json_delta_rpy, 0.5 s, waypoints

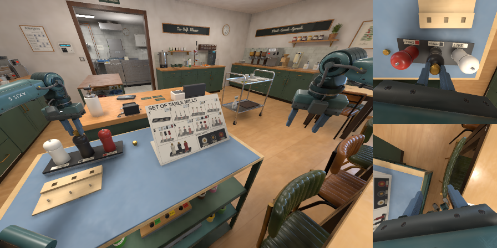R 578 -303 1079, 16 -6 -98, -37 -93 0, 62. L 448 574 1010, 1 0 -100, -46 89 -1, 24. Base. Camera 117 19 1311, 84 18 -51, 21 -98 0

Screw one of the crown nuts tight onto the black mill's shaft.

{"right": {"position": {"x": 0.1, "y": 0.1, "z": 0.0}}, "left": {"position": {"x": 1.0, "y": 0.3, "z": 0.0}, "rotation": {"roll": 0.0, "pitch": 0.0, "yaw": -0.1}, "grip": 0.35}}
